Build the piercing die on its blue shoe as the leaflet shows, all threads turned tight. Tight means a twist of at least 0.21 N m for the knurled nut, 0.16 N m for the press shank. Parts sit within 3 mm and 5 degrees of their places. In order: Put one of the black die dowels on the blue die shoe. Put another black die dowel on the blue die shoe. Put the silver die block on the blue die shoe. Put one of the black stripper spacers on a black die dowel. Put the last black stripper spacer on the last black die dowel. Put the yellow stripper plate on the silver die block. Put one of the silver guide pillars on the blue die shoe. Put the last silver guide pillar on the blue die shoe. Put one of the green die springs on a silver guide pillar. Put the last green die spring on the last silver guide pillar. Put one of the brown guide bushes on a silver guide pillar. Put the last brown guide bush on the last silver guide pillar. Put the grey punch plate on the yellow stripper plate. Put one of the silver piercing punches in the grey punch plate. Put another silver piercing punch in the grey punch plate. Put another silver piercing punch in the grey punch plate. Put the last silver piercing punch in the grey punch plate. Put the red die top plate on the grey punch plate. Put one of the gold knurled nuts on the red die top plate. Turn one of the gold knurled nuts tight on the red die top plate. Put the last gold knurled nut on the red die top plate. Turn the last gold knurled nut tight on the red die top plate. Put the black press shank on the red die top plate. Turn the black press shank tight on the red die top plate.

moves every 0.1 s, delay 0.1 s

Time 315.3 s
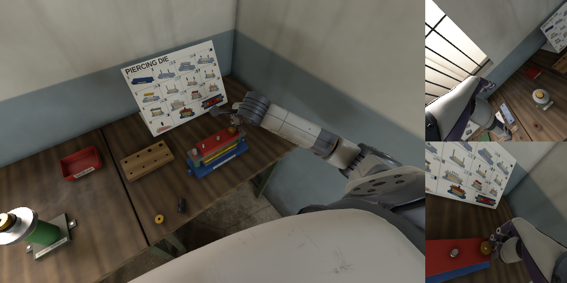C553 R521632366500600503499497600000t515557612i526550625m504541618r490543556l478542551e596602306 L350534247500600500541500409096t515512623i521394624m504394625r487393622l472396602e367552179 E476553

R489500490t497460510i502524504m500527507
Rt496464508i500520501m501525505r500499507l501499506
Rt499470506i499513499m501516501
R500505499i498505499m501506500r500499503l500500502
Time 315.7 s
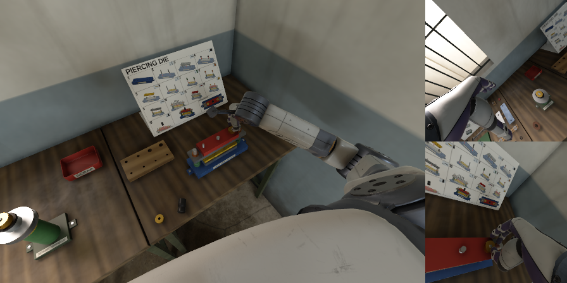C553 R518631364498600502496498600026t513530620i527574629m505568626r490541563l479539557e595603307 L350534248500600500541500409096t515512623i521394624m504394625r487393622l472396602e367552180 E476553

Rt501498501i498499498l500500501
Rt501504501i499497499
Rt501505501i499497499
R499497500
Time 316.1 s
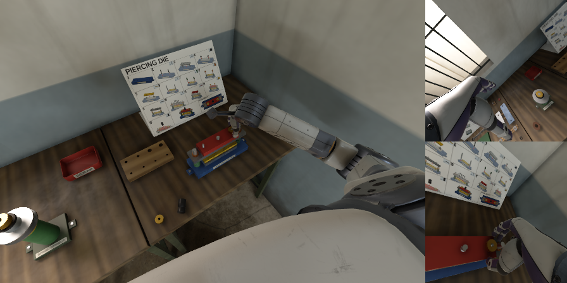C553 R518632363498600501495499600046t514515623i525577627m506575626r490540566l479539559e595603306 L350534247500600500541500409096t515512623i521394624m504394625r487393622l472396602e367552179 E476553

R500491500t500502500
R500487500i500500499
R501489500t500501500i500500499
Ri499499499
